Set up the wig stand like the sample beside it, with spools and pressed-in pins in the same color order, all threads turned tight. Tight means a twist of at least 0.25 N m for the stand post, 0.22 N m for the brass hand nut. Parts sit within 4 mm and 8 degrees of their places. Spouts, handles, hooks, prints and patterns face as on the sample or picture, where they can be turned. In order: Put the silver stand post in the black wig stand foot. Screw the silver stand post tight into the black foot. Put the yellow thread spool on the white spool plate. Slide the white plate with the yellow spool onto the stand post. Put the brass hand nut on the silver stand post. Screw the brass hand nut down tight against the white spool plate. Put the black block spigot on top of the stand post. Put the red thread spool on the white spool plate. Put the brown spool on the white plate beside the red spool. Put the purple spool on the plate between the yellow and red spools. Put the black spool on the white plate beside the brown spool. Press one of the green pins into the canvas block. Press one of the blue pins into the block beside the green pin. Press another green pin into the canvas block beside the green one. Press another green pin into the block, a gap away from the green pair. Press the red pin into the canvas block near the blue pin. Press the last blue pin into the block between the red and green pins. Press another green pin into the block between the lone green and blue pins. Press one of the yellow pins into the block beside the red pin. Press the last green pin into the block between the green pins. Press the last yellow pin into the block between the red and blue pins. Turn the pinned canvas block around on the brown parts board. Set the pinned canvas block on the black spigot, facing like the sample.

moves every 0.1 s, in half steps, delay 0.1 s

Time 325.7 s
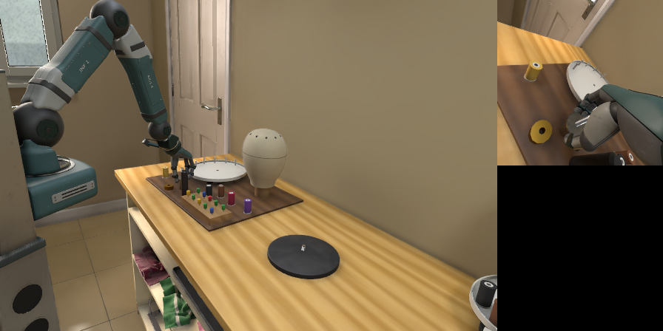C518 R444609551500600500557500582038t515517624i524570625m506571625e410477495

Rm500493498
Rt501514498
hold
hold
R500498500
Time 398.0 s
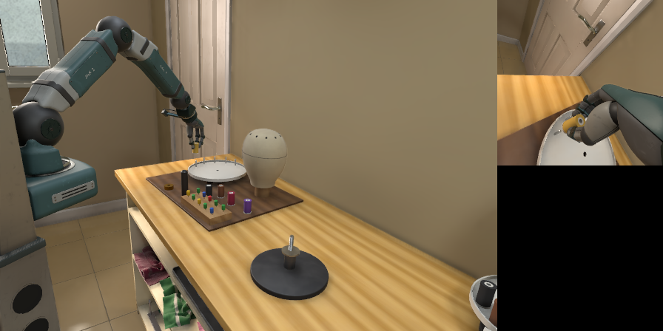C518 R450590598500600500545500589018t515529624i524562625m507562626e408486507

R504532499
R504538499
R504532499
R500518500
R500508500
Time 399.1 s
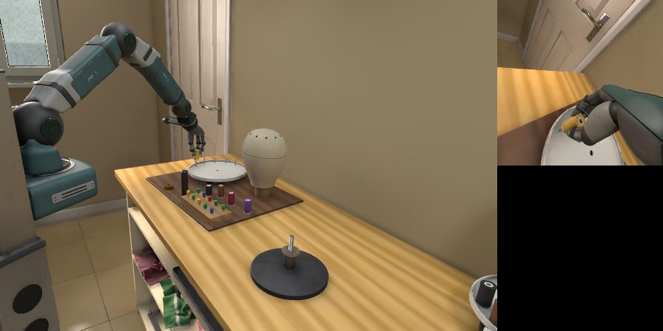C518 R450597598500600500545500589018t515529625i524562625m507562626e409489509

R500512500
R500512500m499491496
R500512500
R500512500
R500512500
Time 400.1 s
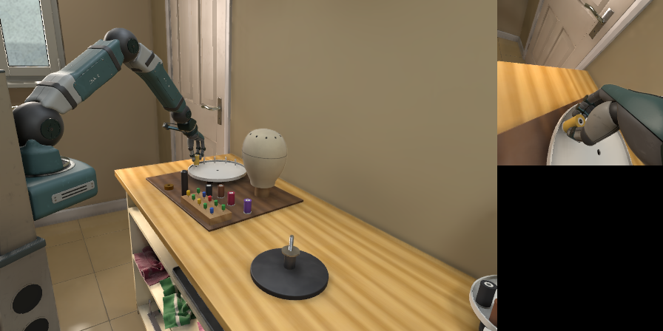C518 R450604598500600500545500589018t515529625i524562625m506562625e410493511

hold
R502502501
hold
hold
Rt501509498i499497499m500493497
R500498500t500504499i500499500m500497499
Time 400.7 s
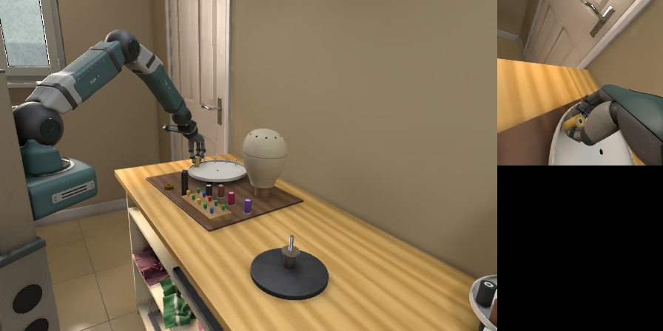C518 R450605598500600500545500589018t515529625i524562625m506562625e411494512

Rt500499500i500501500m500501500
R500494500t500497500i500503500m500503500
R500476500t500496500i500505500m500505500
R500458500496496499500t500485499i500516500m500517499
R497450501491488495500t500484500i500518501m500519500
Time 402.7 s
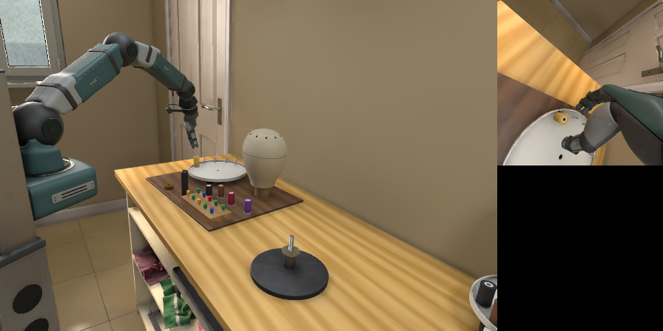C518 R449588598532589469479539590057t515511624i524583625m506583625e408496515

R496510499484468497500
R496508499484468497500
R496510501485468500500
R497510501485468500500
R498512499485468500500
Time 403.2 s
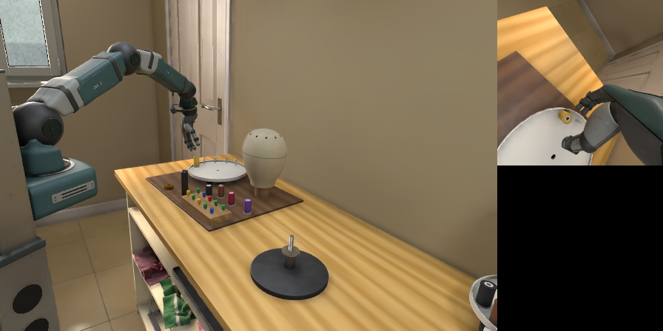C518 R449590599543584468456551574057t515511624i524583625m506583625e408503519

R496512499485466500500
R496514499487466502500
R498516499487468502500
R498518499487468502500
R498520499487468502500
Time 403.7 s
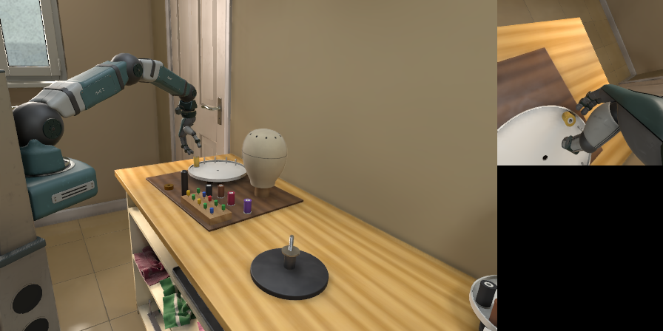C518 R448594599552581472437558551057t515511624i524583625m506583625e409511522

R498524499489472503500
R500528500491478503500
R501532498495486503500
R501532498
R498522499500498500500
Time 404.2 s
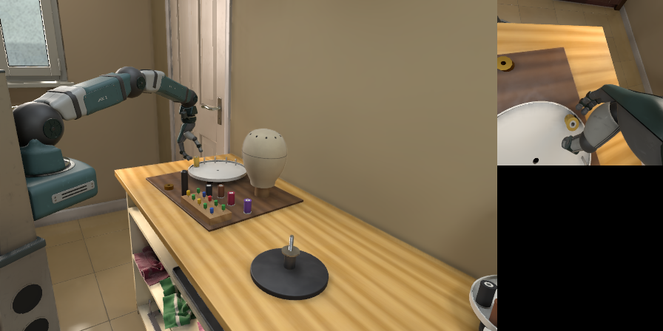C518 R448600599556580477426560530057t515511624i524583625m506583625e409520525

hold
hold
hold
hold
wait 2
R504514501500502500500
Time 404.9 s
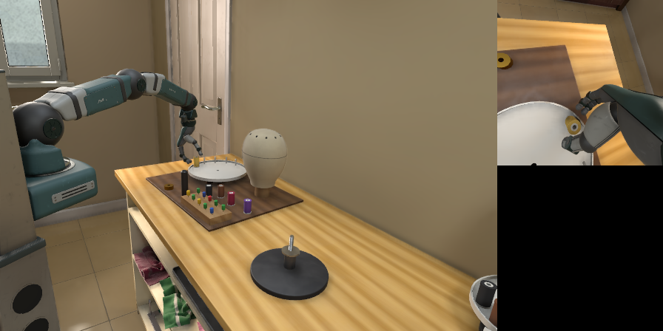C518 R448603599556580478426560530057t515511624i524583625m506583625e409522526

R506528502
R504536501
R502528501
R501516498
hold
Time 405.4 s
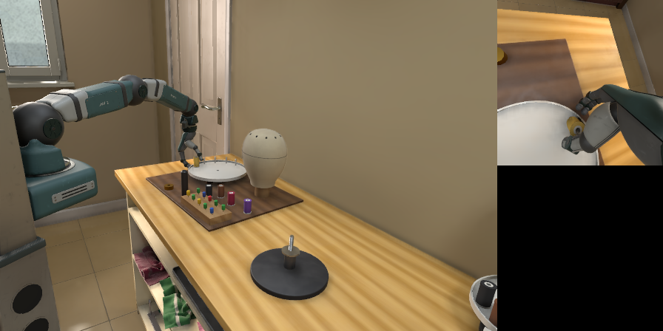C518 R448610599556580477426560530057t515511624i524583625m506583625e410526526

R500502500
hold
Rt500507500i500495500m500495500
R500502500
R500504500t500501500i500495500m500495500
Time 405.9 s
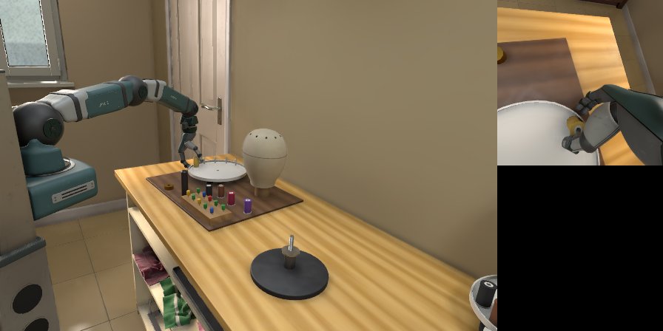C518 R449610599556580477426560530052t515513625i524580625m506581625e410527526

Ri500495500m500495500
Ri500495500m500495500
Ri500495500m500495500
Ri500495500m500495500
Ri500495500m500495500
Rt500504500i500499500m500499500
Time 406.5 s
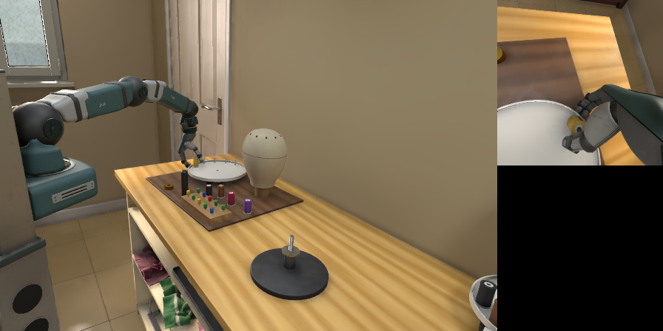C518 R448611599556580477426560530045t515512625i524572625m506573625e410527527

Rt500510499i499498499m500498499
Rt501516498i499496499m500496498
Rt501518497i499493498m500493497
Rt501514498i499492498
R500500500500502500500t501514498i499489498m499490497
Rt501512498
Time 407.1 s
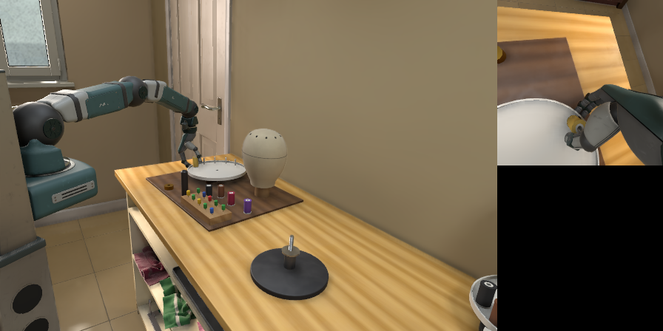C518 R448611599556580477426560530038t515519623i524572625m507572625e410527527

hold
Rt501512499
hold
hold
Rt501513498
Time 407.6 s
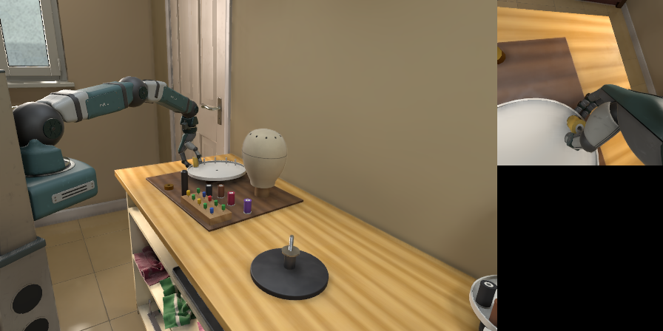C518 R448611599555580477426560531038t515519624i524572625m506571625e410528527

Rt501514498
hold
Rt501513498
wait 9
R500496500
R500482500
R500466500
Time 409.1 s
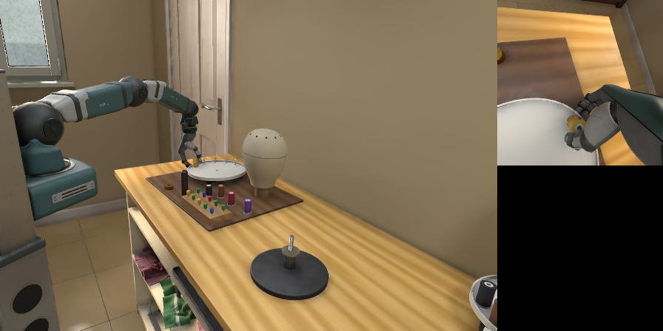C518 R449610599555580477426560531037t515519623i524572625m506571625e410527527

R500458500
R500460500
R500474500
Rt500512499
hold
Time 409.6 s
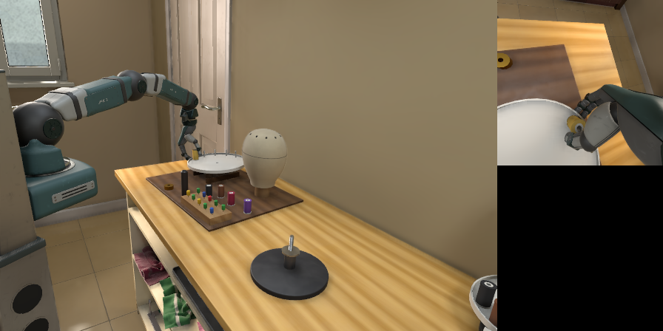C518 R449602599556580477426560531037t515519623i524572625m506571625e410523526

hold
hold
hold
hold
hold
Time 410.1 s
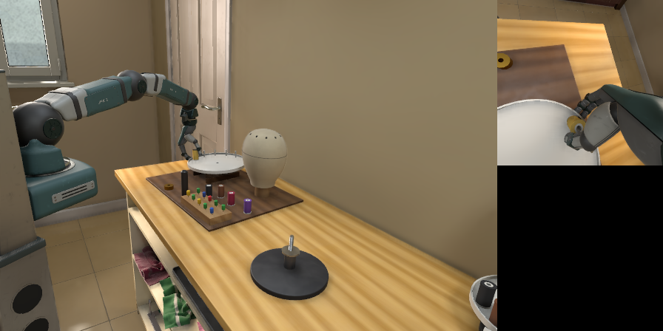C518 R449602599555580477426560531038t515519624i524572625m506571625e410523526

hold
hold
hold
hold
Rt500513498
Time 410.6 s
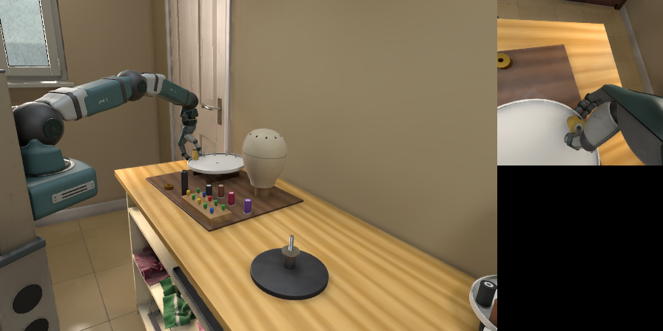C518 R449602599555580477426560531038t515519624i524572625m506571625e410523526

hold
hold
hold
Rm500491497
hold
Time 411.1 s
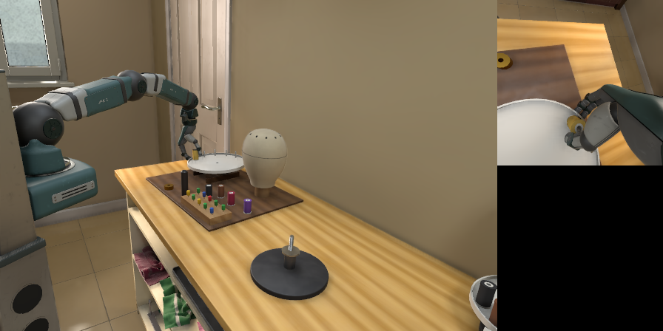C518 R449602599555580477426560531038t515519624i524572625m506571625e410523526

hold
hold
hold
hold
hold
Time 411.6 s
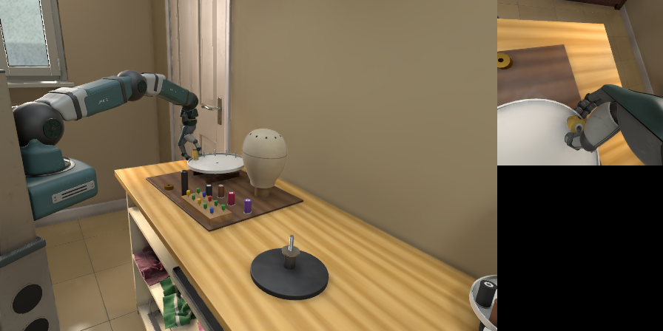C518 R449602599555580477426560531038t515519624i524572625m506572625e410523526

hold
hold
hold
hold
hold
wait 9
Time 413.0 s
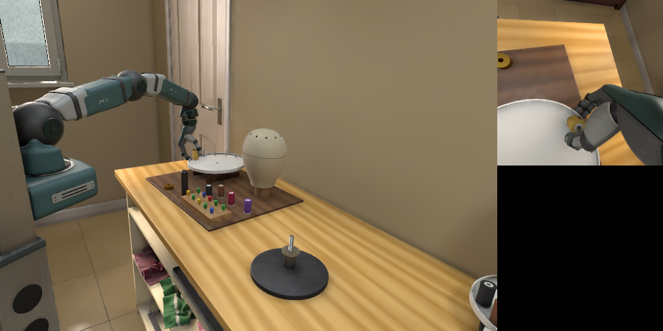C518 R449602599555580477426560531038t515519624i524572625m506572625e410523526

hold
hold
Ri499489497
hold
hold
Ri499489498
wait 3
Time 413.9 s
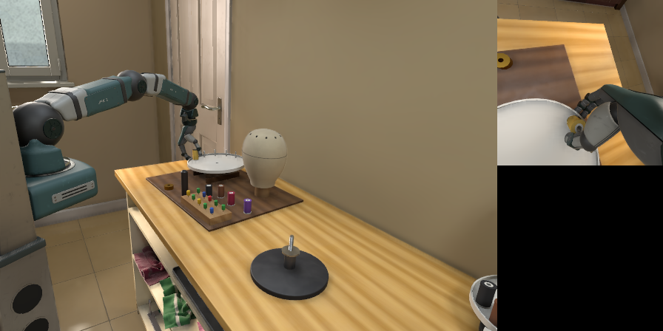C518 R449602599555580477426560531038t515519624i524572625m506571625e410523526

hold
hold
hold
R499490496500504500500
R500482492500510500500
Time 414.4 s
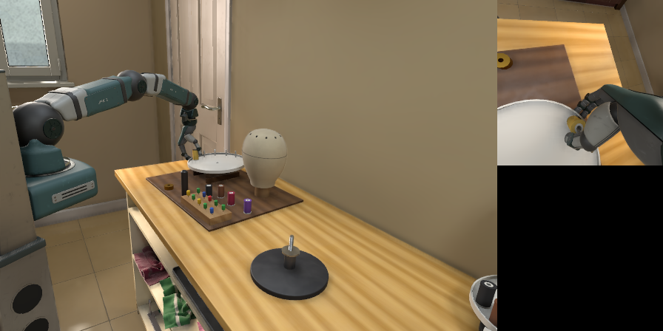C518 R449602599555580477426560531038t515519624i524572625m506571625e410523526

R504474489500520500500
R504472487500526500500
R505468483500532500500
R504466480500534500500
R504466480500536500500t501512498
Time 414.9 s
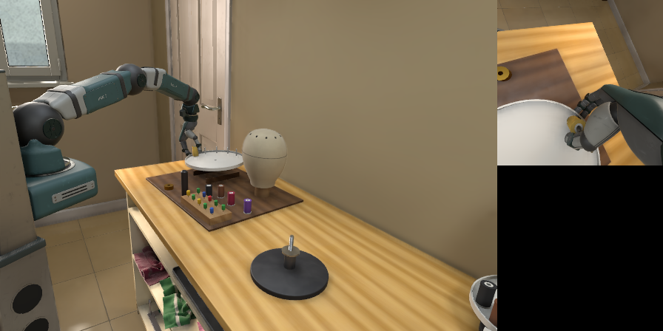C518 R449596596550580467433560544037t515519624i524572625m506571625e410517524

R506468481500538500500
R506468479500538500500i499489497
R507468477500536500500
R508470473497536501500t501512499
R511472472497536501500
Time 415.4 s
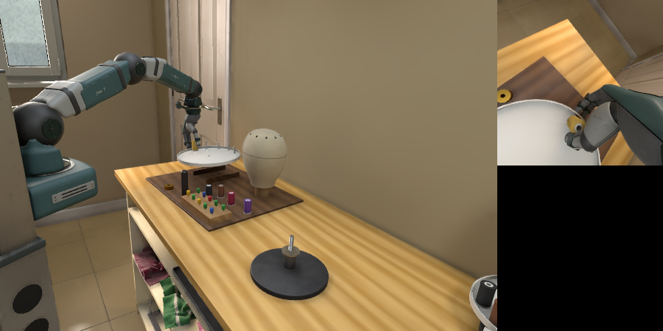C518 R450588590537580453451560563037t515519624i524571625m506571625e411508520

R513474466500538500500
R514476460500538500500m500491498
R519478453500536500500
R522480450497536501500
R526482443497536501500
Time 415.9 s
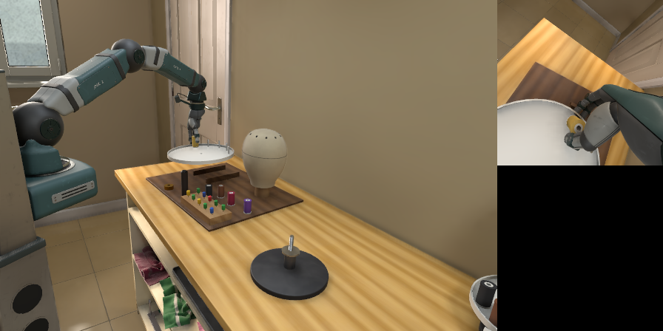C518 R453582580520580444474560576038t515518624i524571625m506571625e413499514

R530486436499536502500
R533490428500536500500
R537494421500538500500
R542498412499538502500
R545500407497536501500
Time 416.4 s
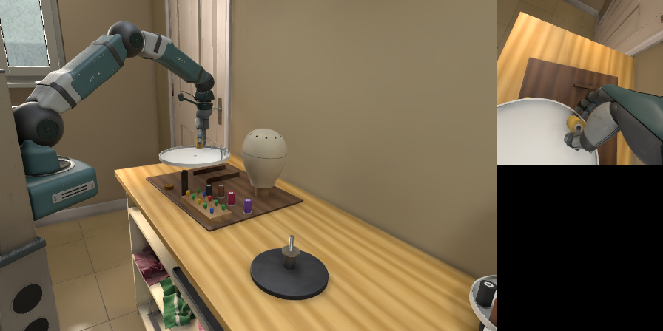C518 R460580563500580440500560580038t515518624i524571625m506571625e416488503

R546502405497536501500
R544504405499536502500
R543504407500536500500t501513498
R543502409499536502500
R544502411499536502500
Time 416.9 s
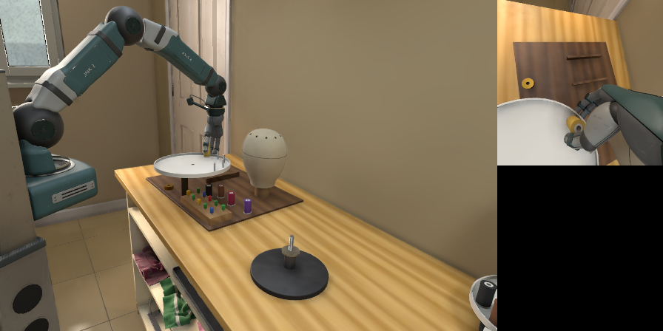C518 R471581539481580444527559576038t515518624i524571625m506571625e421480490

R544502411499536502500
R542504411499536502500m500491497
R540502412499536502500
R542502412499536502500
R540504412499536502500
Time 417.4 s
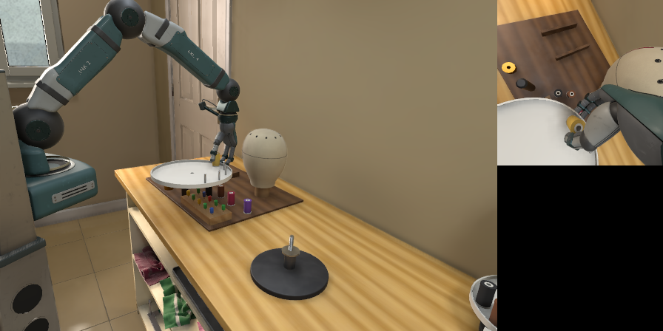C518 R482582516464580453550560563037t515519624i524571625m507571625e425477479

R539504414499536502500
R539502414499536502500
R541502414499536502500
R540502412500536500500
R540504412500536500500
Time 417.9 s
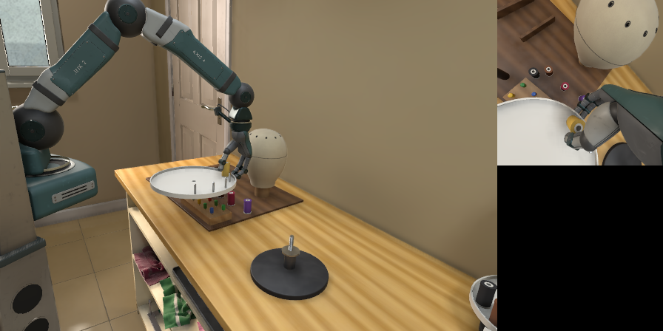C518 R491583494450580467567560544037t515519624i524571625m507571625e430476469

R540502412499536502500
R540504412499536502500
R540504410499536502500
R539502407500536500500
R539502407500536500500
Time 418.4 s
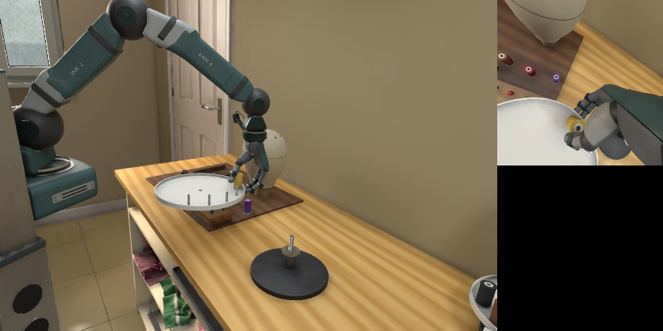C518 R501584472442580485578560520037t515519624i524571625m507571625e436478458

R539504407499536502500
R542504406499536502500
R543504402499538502500
R541504402500536500500
R540504404500536500500
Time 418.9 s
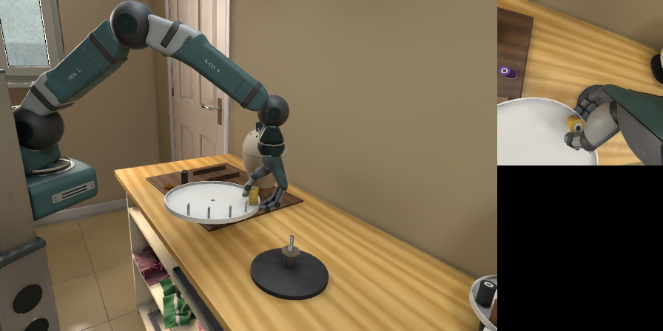C518 R512585448440580505580560493037t515519624i524571625m507571625e442484446

R538502411500534500500
R524502443499522502500
R508500480
Rt501512499
hold
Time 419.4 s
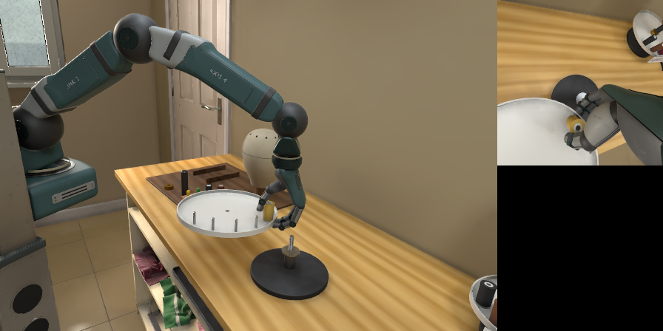C518 R519586431443580519576560475037t515519624i524571625m507571625e446490438

hold
R514500469500514500500
R527500439500530500500t501513498
R532502424501538503500
R531502432501536503500
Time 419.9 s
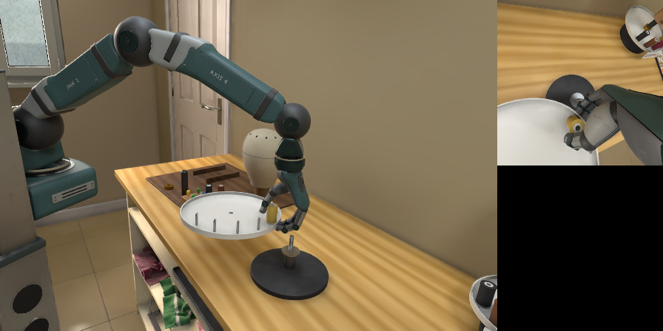C518 R522586426446581524574559468038t516518624i524571625m507571625e447493435

R526500443500536500500
R524500449500536500500
R520498454500538500500
R519500460501538503500
R517498465499536502500
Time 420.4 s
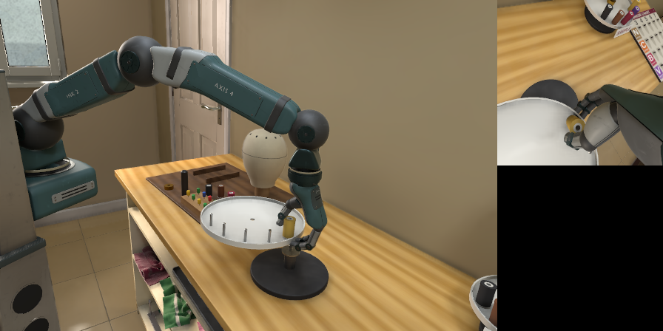C518 R529587411456580541559560446037t516519624i524571625m507571625e451502427

R516498469500536500500
R515498471500536500500
R515498473500536500500
R514502475501536503500
R514502475501534503500
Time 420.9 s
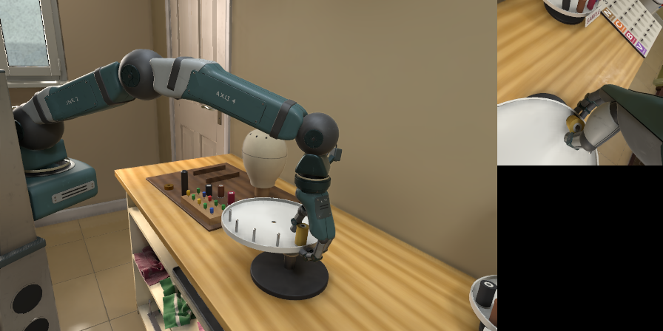C518 R534586404472580553539560430037t516519624i524571625m507571625e453508423

R513504479500530500500
R510504482500526500500
R506510487500518500500
R505514491500512500500
R501512496
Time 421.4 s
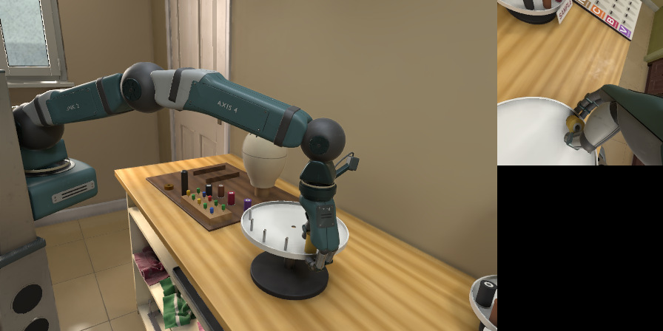C518 R538588399486580558520560422037t516519624i524571625m507570625e454514420

hold
hold
hold
hold
hold
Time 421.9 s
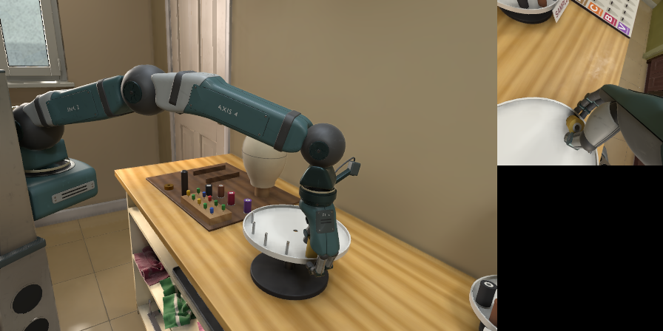C518 R538590398487580558518560422037t516519624i524571625m507570625e454514420

hold
hold
Rt500512499
hold
hold
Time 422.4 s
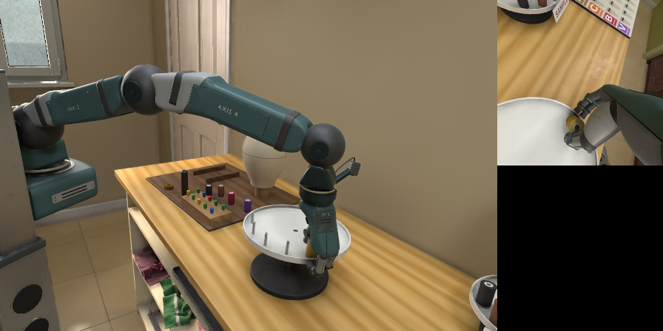C518 R538590398487580558518560422037t516519624i524571625m507570625e454514420

Rt500513498
hold
hold
R492502498
R487506496499502502500
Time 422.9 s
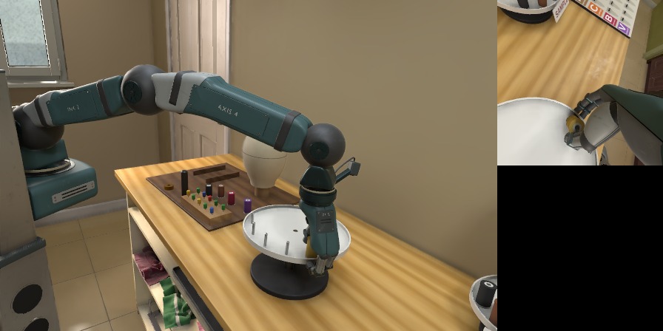C518 R538590398487580558518560422037t515519624i524571625m507570625e454514420

R489510496
R494514498
R497516501500500500500
R497516501m499491497
R498508499
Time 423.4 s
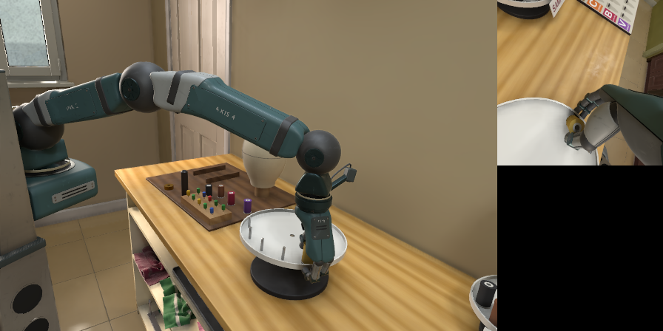C518 R536593398488580559517560422037t515519624i524571625m507570625e453513420

Rt501512499
hold
hold
Rt501513498m500492497
hold
hold
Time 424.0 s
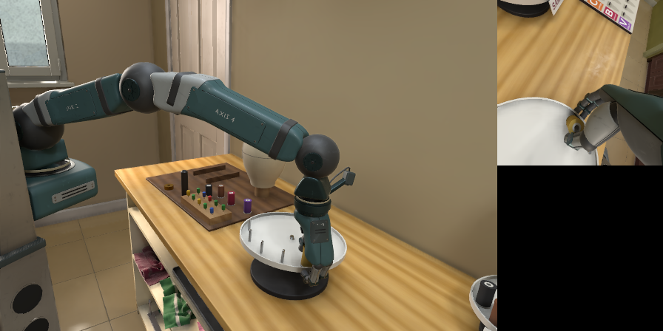C518 R536595397488580559517560422037t515519624i524571625m506570625e454513419

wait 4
R500508500
R500516500
R497522501
R497522501
R498522499
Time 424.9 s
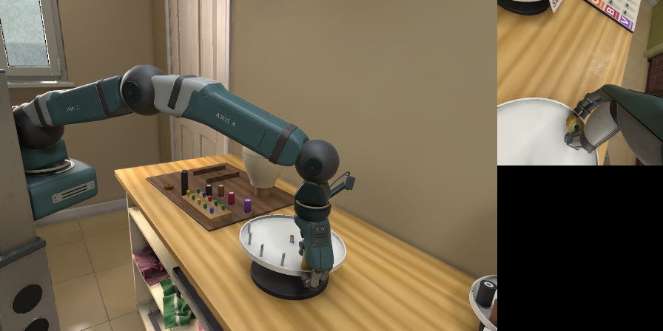C518 R536597398488580559517560422037t515519624i524571625m506570625e454514419

R500518500
hold
hold
hold
hold
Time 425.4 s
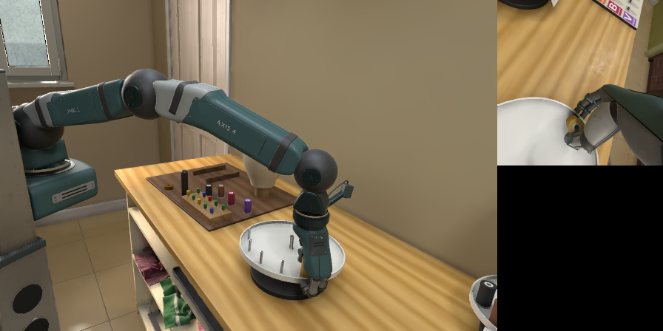C518 R536601398488580559517560422037t515519624i524571625m506570625e454516419

hold
hold
hold
hold
hold
hold
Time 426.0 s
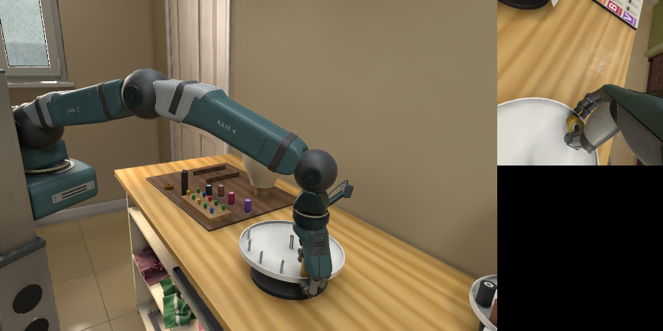C518 R536601398488580559517560422037t515519624i524571625m506570625e454516419

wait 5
Rt500511499i499490498
Rt500505499i499495499m500497499
R500496500t500499500i500501500m500501500
Rt500498500i500503500m500503500
R498496499t500496500i500504500m500504500
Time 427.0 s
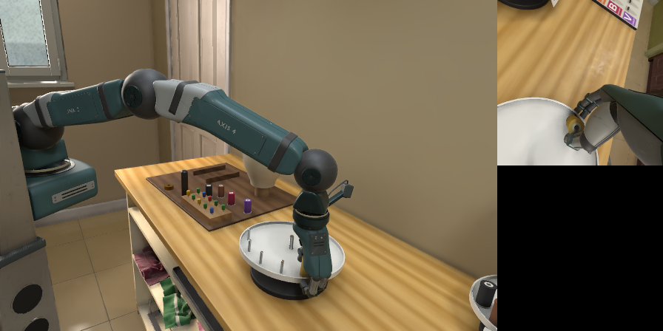C518 R536601398488580559517560422039t515518624i524572625m506571625e454516419

R498494499t500491500i500511500m500512500
R500476500t500490500i500510500m500513500
R500454500t500495500i500507500m500508500
R500430500t500500501i500502500m500502500
R496418505t500502500
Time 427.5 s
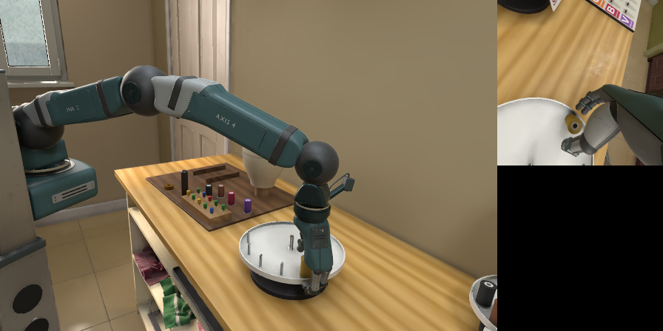C518 R536596398488580559517560422061t515508624i524584625m506585625e454514419

R480426530499492497500
R461448559497482495500
R443472583497472491500
R436488593495470490500
R435496595497468491500
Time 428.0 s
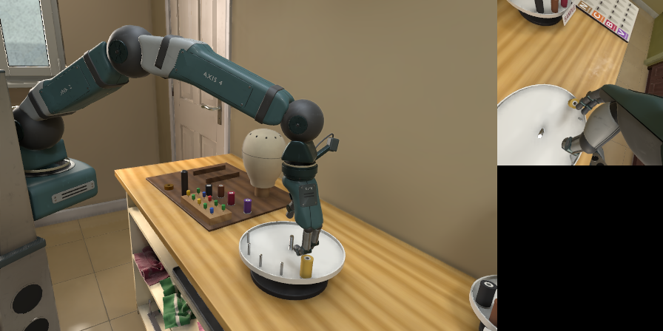C518 R529581408485582556528558423059t515510624i524584625m506584625e446494426

R435498595497468491500
R434500597497466491500
R434500597495466490500
R435500595497464491500
R438500594497464491500
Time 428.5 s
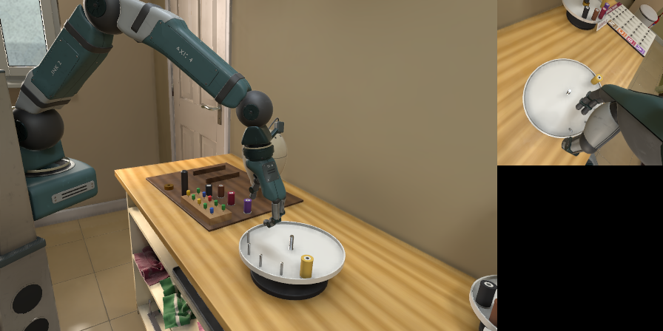C518 R512580432478586547555551433059t515510624i524584625m506584625e431475438

R439500590497466491500
R441498591497466491500
R443498589497464491500
R444498587496464492500
R444500585496464492500
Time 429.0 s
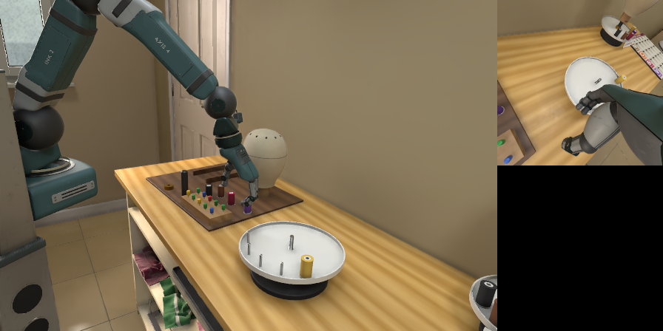C518 R497580454473590535578542453059t515510624i524584625m506584625e418465448

R445500583497466491500
R447500582497466491500
R447498582497464491500
R448498580499464491500
R448498580499466491500
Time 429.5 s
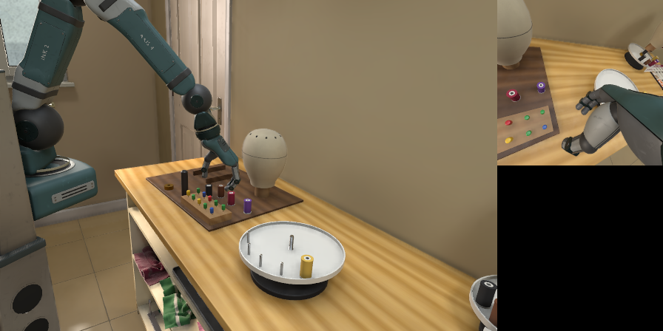C518 R483580474471593523592534479059t515510624i524584625m506584625e408461454

R449500578499466491500
R450500579499464491500
R451500577499464491500
R449498576499464491500
R450498574499464491500
